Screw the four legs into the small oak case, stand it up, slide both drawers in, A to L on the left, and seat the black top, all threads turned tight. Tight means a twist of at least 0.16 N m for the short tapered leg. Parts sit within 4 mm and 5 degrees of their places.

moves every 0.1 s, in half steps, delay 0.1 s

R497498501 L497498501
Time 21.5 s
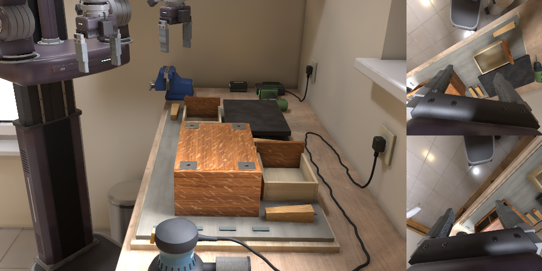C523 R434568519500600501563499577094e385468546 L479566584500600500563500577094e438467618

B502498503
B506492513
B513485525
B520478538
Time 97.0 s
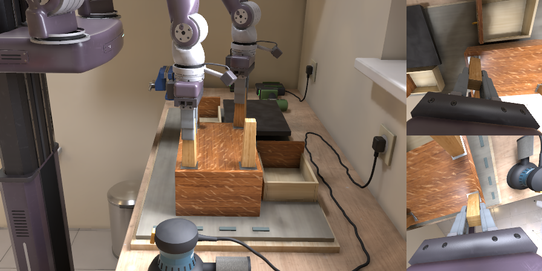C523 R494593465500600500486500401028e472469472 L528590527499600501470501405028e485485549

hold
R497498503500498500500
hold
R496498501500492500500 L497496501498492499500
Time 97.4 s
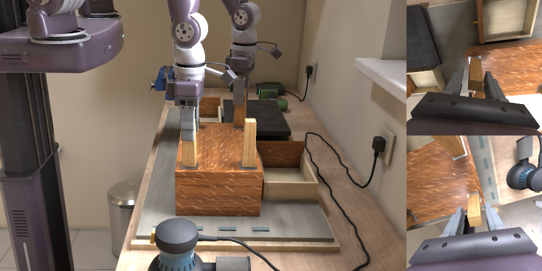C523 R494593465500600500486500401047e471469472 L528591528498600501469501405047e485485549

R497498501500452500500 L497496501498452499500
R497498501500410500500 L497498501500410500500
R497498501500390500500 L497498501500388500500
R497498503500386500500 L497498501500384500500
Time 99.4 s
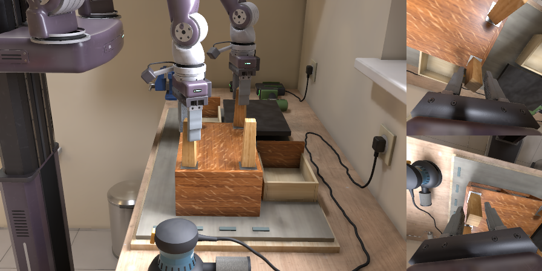C523 R494593465500600500453500588047e472468471 L528591527500600499469501595047e484485550

R497498503498386499500 L497498501499384502500
R497498503500392500460 L499498504500392500460
R499498502500432500460 L497498503500432500460
R497498501500476500471 L497498503499474502470
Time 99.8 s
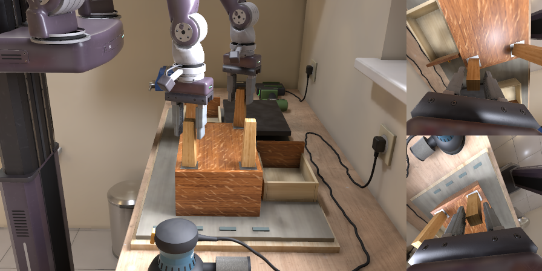C523 R494593465500600500402500518028e472468471 L528591527500600500406500535028e484485549

hold
R497498501500508500500 L498498506500510500500
R497498501500548500500 L498498506500550500500
R497498501500592500500 L498498506500592500500
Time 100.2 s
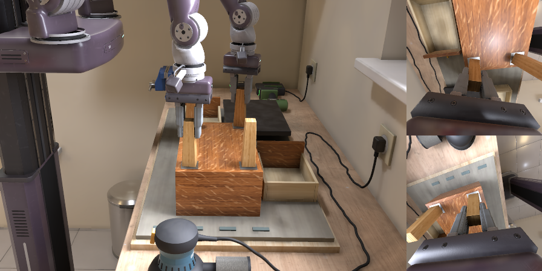C523 R494593465500600500401500515028e472468472 L528591527500600500405500532028e484485549

R497498501500614500500 L498498506500612500500
R497498501500618500500 L498498506500616500500
R497498501500618500500 L499498504502618501500
R497498501500616500500 L499498504502618501500
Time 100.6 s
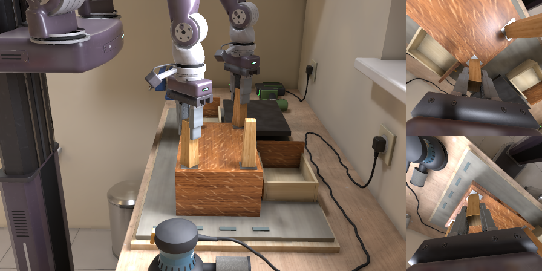C523 R494593465500600500438500578028e472468471 L527591527500600499451501587028e484485550

R497498501500616500500 L499498504500618500500
R497498501500616500500 L499498502501618498500
R497498501500616500500 L499498502501618498500
R497498501500616500500 L499498502501618498500
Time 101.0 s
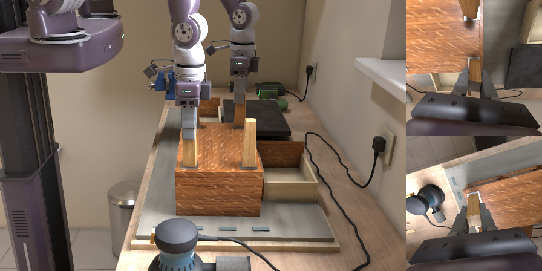C523 R494593465500600500519500598028e472469471 L527591527500600499534501594028e484485550

R497498501500616500500 L500498500501618498500
R497498501500614500500 L498498499501618498500
R497498501500614500500 L498498499501620498500
R497498501498616499500 L496498499501620498500
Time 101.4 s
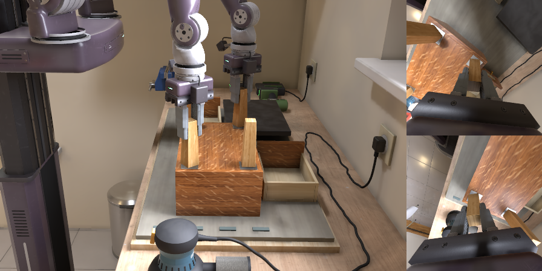C523 R494593465499600500586500550028e472469471 L528591528499600500593501536028e484485550

R497498501498616499500 L496498499499618497500
R497498501500616500500 L496498499499618497500
R497498501498616499500 L494496498499618497500
R497498501498614499500 L494496498499618497500
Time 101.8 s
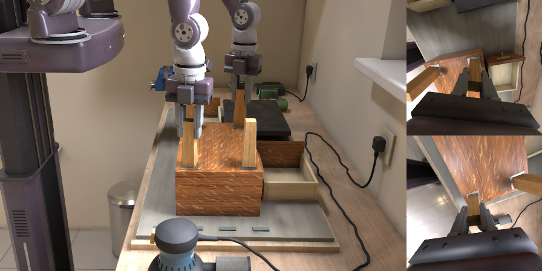C523 R494593465499600500595501467028e472469471 L528591528499600501588501452028e484486550

R499498502500614500500 L494496498497618497500
R499498502500616500500 L494496498497618497500
R499498502498616499500 L496496499498618499500
R499498502498608499500 L496496499498610499500
